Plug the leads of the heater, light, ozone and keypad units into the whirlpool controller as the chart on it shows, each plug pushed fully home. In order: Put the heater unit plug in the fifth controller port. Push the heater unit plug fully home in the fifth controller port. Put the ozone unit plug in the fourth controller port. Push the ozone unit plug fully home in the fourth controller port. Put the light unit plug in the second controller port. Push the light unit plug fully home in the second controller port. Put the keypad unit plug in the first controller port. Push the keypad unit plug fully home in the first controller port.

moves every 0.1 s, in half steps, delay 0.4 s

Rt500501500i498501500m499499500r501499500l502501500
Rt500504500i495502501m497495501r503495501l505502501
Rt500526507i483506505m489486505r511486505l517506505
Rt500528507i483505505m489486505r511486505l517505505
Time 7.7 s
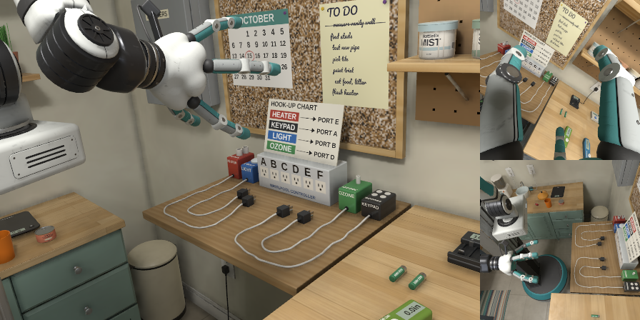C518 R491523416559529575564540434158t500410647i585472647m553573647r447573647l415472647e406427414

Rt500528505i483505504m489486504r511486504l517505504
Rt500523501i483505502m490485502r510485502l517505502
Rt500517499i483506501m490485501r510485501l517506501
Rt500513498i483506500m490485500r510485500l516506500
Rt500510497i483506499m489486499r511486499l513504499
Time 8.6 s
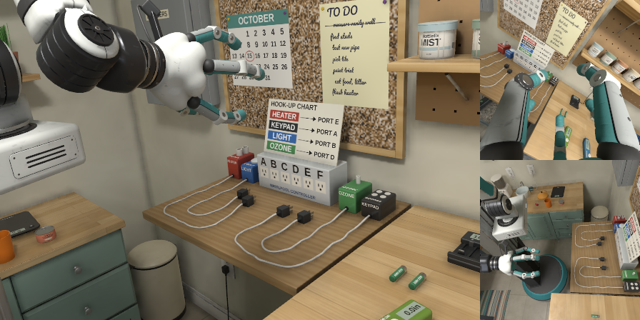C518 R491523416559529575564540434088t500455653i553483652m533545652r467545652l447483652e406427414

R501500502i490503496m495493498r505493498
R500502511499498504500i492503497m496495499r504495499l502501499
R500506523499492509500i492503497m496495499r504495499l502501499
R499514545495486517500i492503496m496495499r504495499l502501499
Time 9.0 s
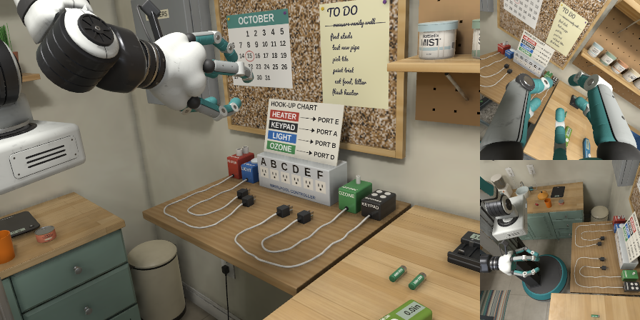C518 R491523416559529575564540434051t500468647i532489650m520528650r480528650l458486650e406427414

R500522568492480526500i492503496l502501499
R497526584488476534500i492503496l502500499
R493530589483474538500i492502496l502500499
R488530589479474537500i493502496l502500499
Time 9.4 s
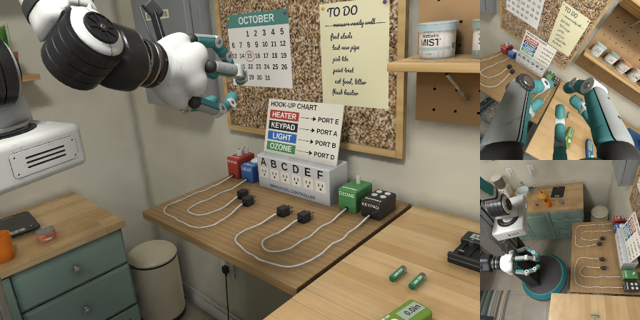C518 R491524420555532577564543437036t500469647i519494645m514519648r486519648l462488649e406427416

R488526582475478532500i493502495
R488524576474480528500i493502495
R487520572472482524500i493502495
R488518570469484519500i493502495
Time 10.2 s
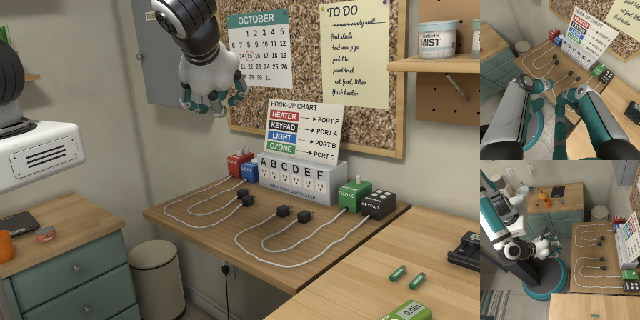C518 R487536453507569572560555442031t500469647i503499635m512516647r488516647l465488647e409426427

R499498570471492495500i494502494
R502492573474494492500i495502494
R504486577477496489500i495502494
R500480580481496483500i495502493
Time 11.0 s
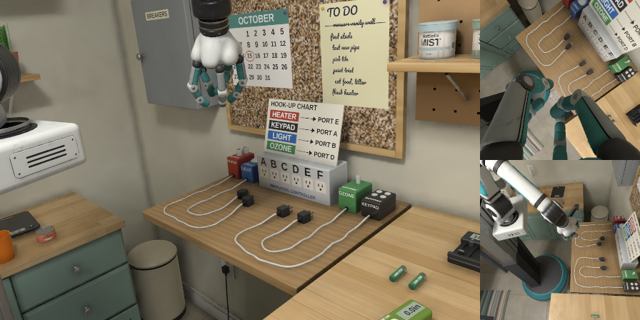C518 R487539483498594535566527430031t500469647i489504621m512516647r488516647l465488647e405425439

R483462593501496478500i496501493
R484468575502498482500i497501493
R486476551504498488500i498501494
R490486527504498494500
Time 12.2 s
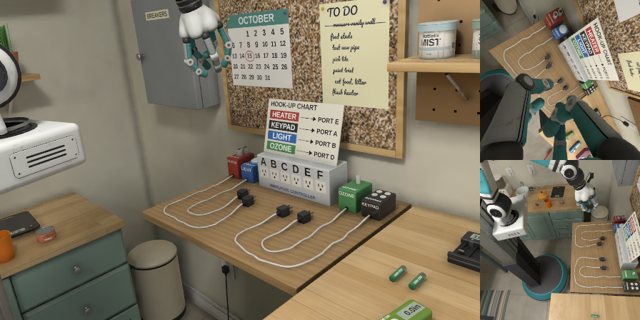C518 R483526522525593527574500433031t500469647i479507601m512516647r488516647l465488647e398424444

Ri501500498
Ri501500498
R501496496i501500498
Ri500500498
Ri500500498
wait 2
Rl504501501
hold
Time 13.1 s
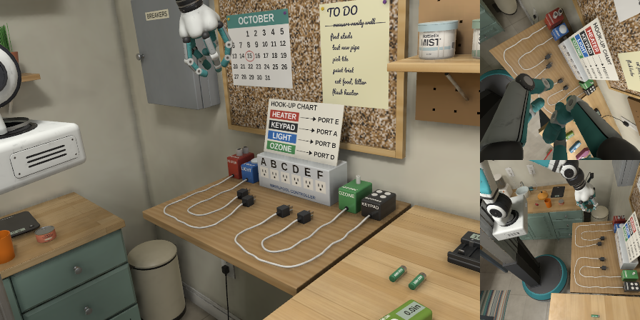C518 R483525522525593527574500433031t500469647i480507594m512516647r488516647l465488647e398424444

Rl508503497
Rl508503497
Rl508503497
Rl508503497
Rl508503497
Rl508503496
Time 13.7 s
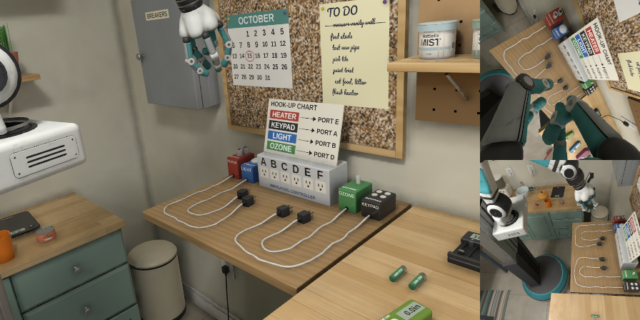C518 R483525522525593527574500433031t500469647i480507593m512516647r488516647l469490647e398424444

Rl508502496
Rl508502496
Rl507502496
Rl507503496
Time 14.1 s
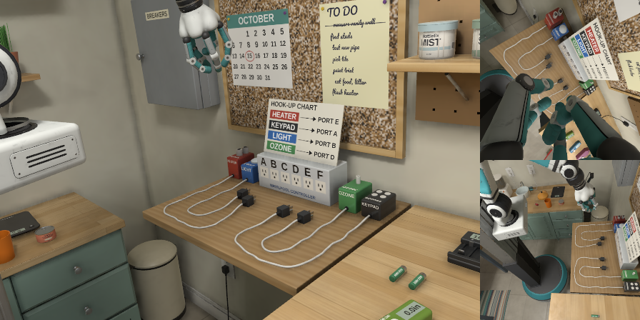C518 R483525522525593527574500433031t500469647i480507593m512516647r488516647l479493643e398424444

Rl507502496
R499502496l506502496
R499510496l506502496e499512498
R499520496l506502497e499522498
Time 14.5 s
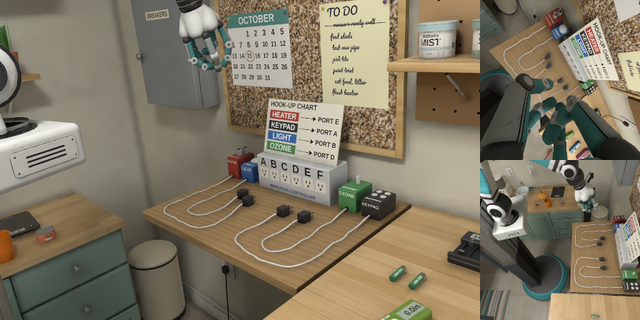C518 R483525522525593527574500433031t500469647i480507593m512516647r488516647l488496639e398424444

R501526497l505502497e499530498
R501532497l505502497e500536500
R499540498l505502496e500540500
R499546498l505502497e501542502
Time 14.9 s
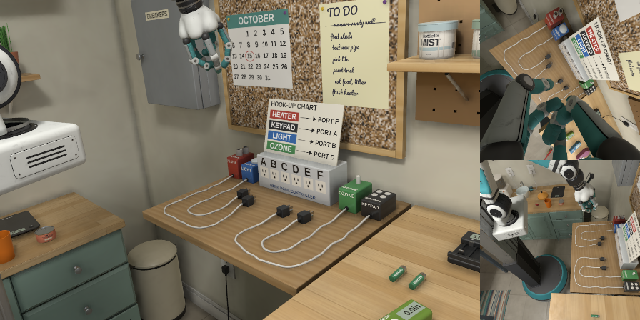C518 R483527522525593527574500433031t500469647i480507593m512516647r488516647l495498634e398425444

R499550498l505501497e503542503
R499544496l505501497e501540502
R501538496l505501496e499538498
R501536497l505502496e500540500
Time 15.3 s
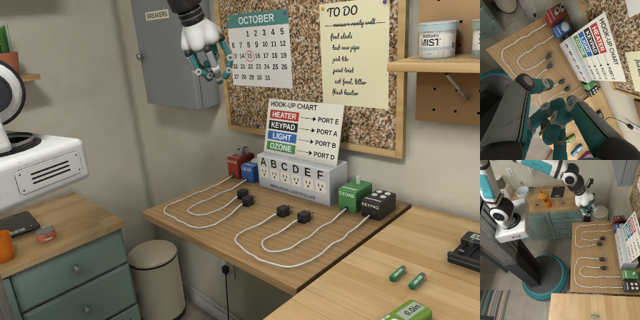C518 R483534522525593527574500432031t500469647i480507593m512516647r488516647l501501631e398433444

R499538498l505502496e500540500
R499536498l505502496e499540498
R499538498l504501496e499540498
R501542497l503501497e500540500
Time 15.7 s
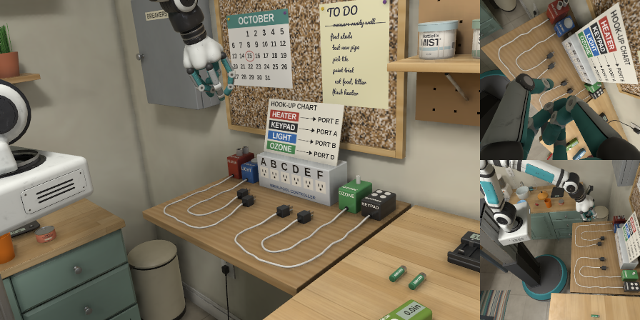C518 R483545522525593527574500433031t500469647i480507593m512516647r488516647l507502627e398442445

R501540496e500540500
R499536496e497540499
R499538498e499540498
R499540498e500540500
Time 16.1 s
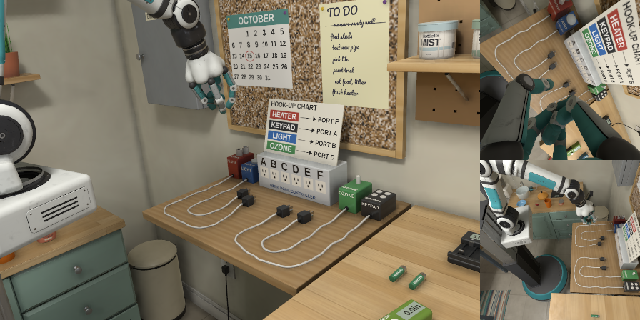C518 R483555522525593527574500433031t500469647i480507593m512516647r488516647l512504623e398453445

R499538498e500540500
R499536498e497540499
R501538497e500542500
R501542497e500542500
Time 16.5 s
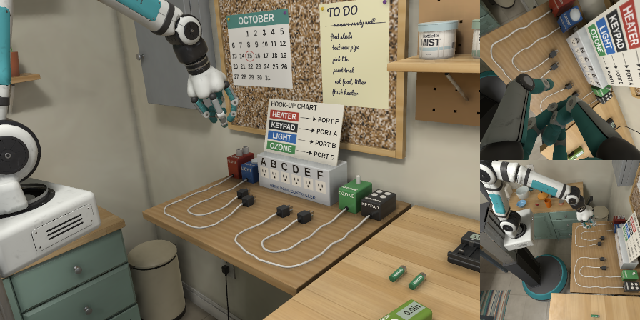C518 R483563522525593527574500433031t500469647i480507593m512516647r488516647l513504622e398459445

R499540498e499542498
R499540496e499542498
R499540496e500542500
R499540498e500542500
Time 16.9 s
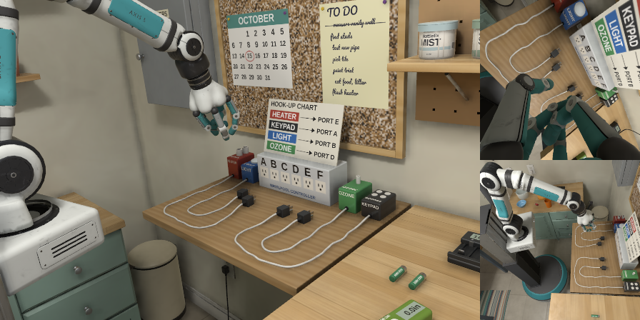C518 R483573522525593527574500433031t500469647i480507593m512516647r488516647l513504622e398471445

R499540498e500542500
R499538498e500542500
R501540497e500542500
R501540497e500542500
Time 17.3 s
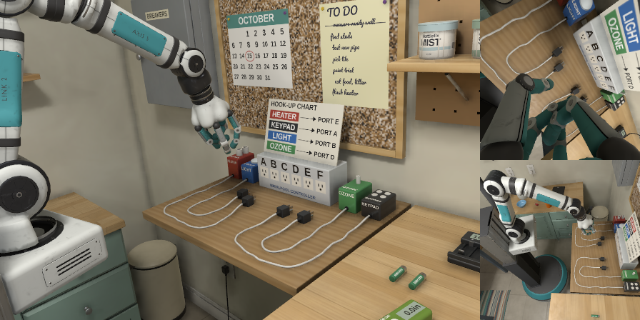C518 R483581522525593527574500433031t500469647i480507593m512516647r488516647l513504622e398478445

R499540498e500542500
R499538498e497540499
R499534498e497540499
R499526498e496538495
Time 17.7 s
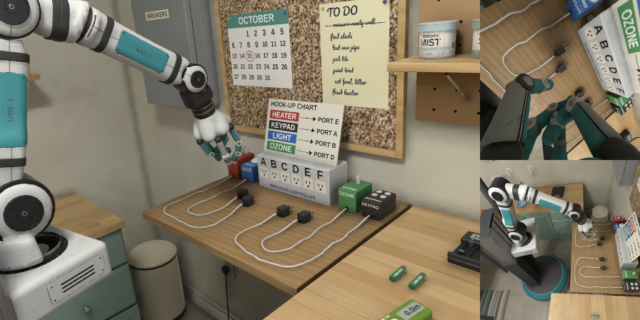C518 R483590522525593527574500433031t500469647i480507593m512516647r488516647l513504622e398487445

R499518498e497528497
R499510496e499514498
R501504497
hold
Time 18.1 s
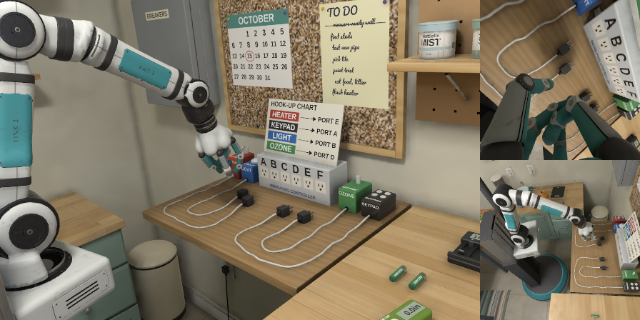C518 R483599522525593527574500433031t500469647i480507593m512516647r488516647l513504622e398496444

hold
hold
R508514506
R520532514
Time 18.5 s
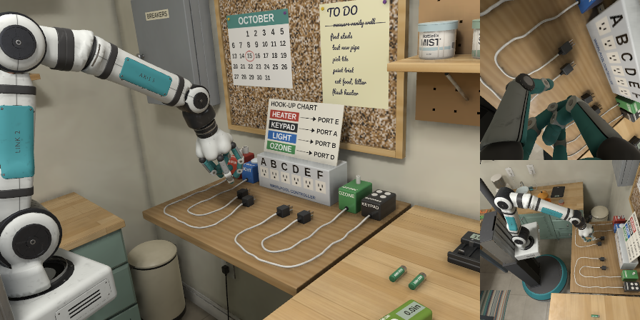C518 R483601522525593527574500433031t500469647i480507593m512516647r488516647l513504622e398500444

R531548523
R538556529
R538560529
R534556526
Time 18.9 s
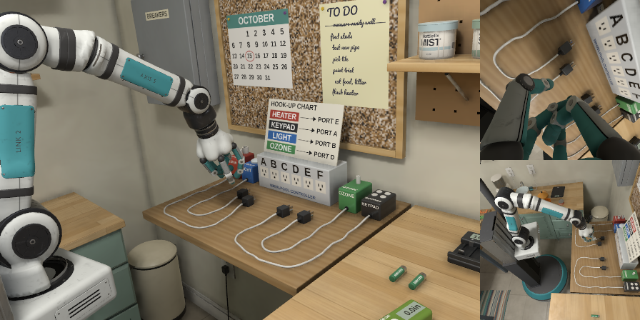C518 R485604523525593527574500433031t500469647i480507593m512516647r488516647l513504622e401501447

R523546517
R511536509
R506526504
R503522503
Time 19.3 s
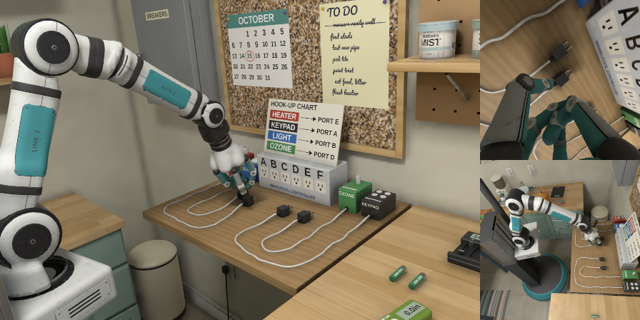C518 R492615529525593527574500432031t500469647i480507593m512516647r488516647l513504622e409504454

hold
hold
R499498498
hold
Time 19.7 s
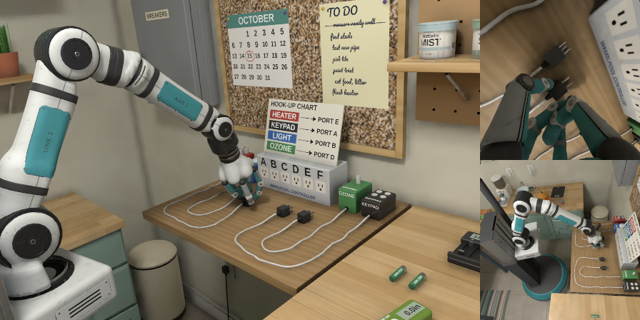C518 R495623532525593527574500433031t500469647i480507593m512516647r488516647l513504622e416508459

hold
hold
Rt500504502m498497500r502497500
hold
Rt500504502m498497500r502497500
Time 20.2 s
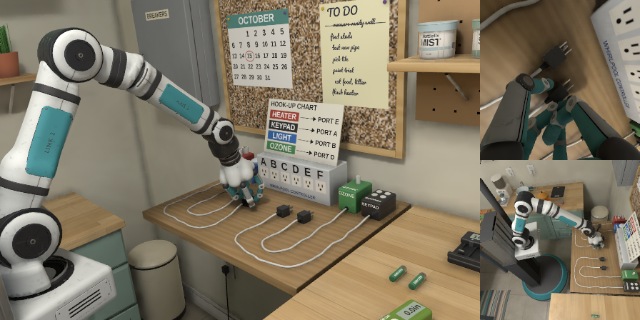C518 R496625532525593527574500433031t500469647i480507593m512516647r488516647l513504622e416509460

Rt500504501m498497500r502497500
Rt500505501m498497500r502497500
Rt500507499m498496499r502496499
Rt500507499m497496499r503496499
Rt500508499m497496499r503496499
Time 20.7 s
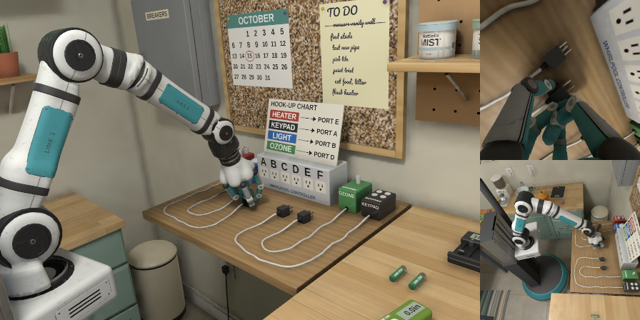C518 R496625532525593527574500433024t500473649i480507593m510514647r490514647l513504622e416509460

Rt500509498m497495499r503495498
Rt500513495m497494497r503494497
Rt500514495m496492496r504492496
Rm497492496r503492496
R499496498
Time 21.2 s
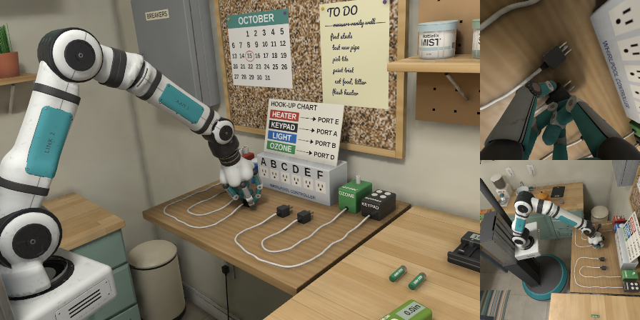C518 R496625532525593527574500433020t500476651i480507593m508513648r492512648l513504622e416509460

R499476498
R505454496500502500500
R528446488
R554452479500504500500
R579472471500506500500
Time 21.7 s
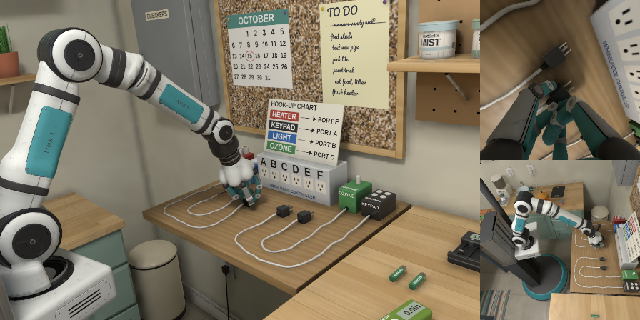C518 R495625532525593527574500433019t500477652i480507593m508513649r492512648l513504622e416509460

R590492467500506500500
R596502467500506500500
R593500468502506499500
R575500472
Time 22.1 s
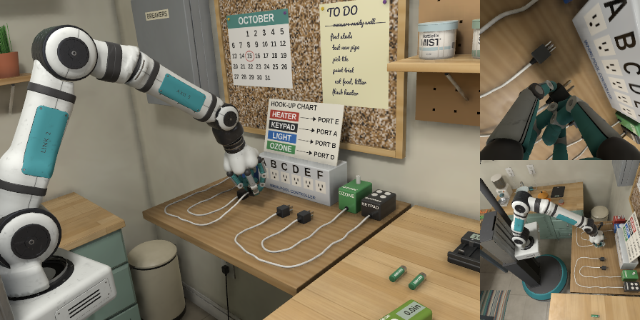C518 R502615530526593527572500431019t500477652i480507593m508512649r492512648l513504622e416507457

R553498477499504498500
R527498486
hold
hold
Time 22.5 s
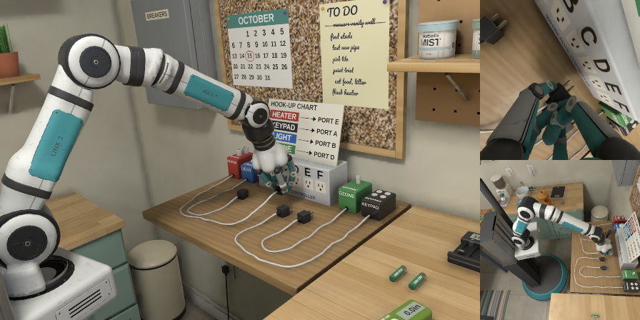C518 R522614523526593526569501428019t500477652i480507593m508512648r492512648l513504622e427513458

hold
hold
hold
R500498500
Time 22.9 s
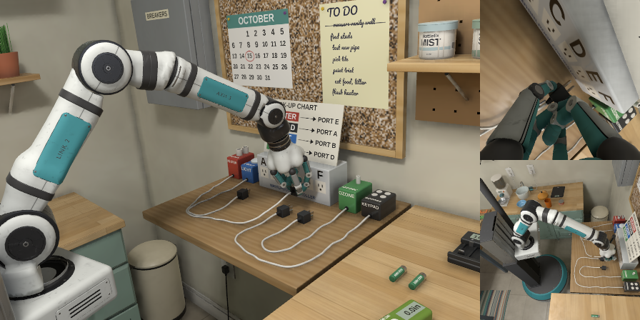C518 R530614520527593525568500427019t500477652i480507593m508512648r492512648l513504622e431515459

R498498501
hold
hold
hold
R506498506503498501500
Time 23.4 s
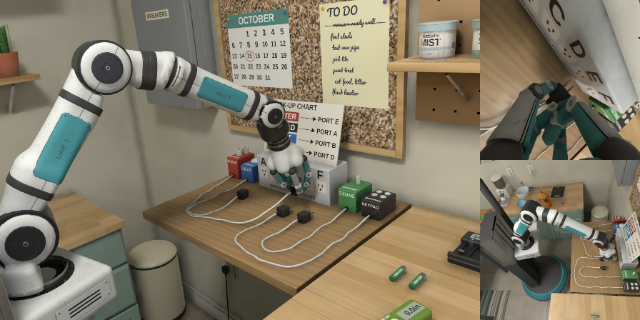C518 R529614520527593525568500427019t500477652i480507593m508512648r492512648l513504622e431515459

R513498514503496503500
R515500512503498503500
R511498509
R509496507
R507496508
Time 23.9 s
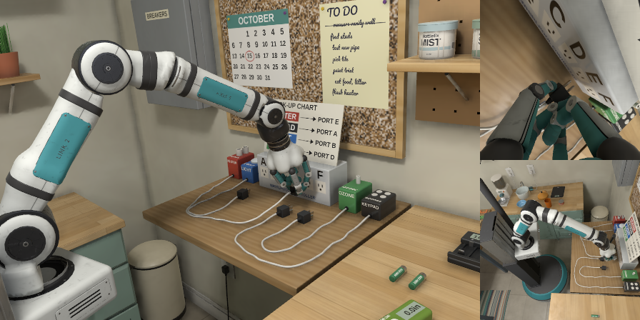C518 R530614521527593526568501427019t500477652i480507593m508512648r492512648l513504622e431516459

R507498508
R509498507
R509498507
R509498507
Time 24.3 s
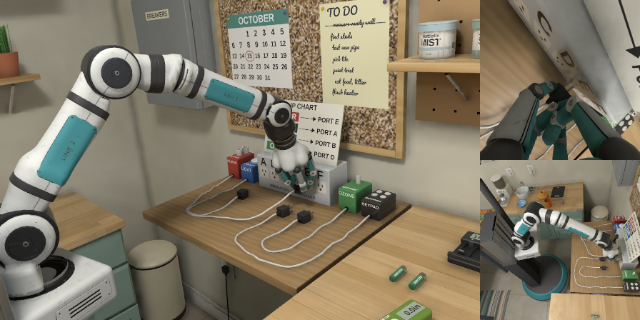C518 R533614524525593528569503428019t500477652i480507593m508512648r492512648l513504622e434518460

hold
R503498503
hold
hold
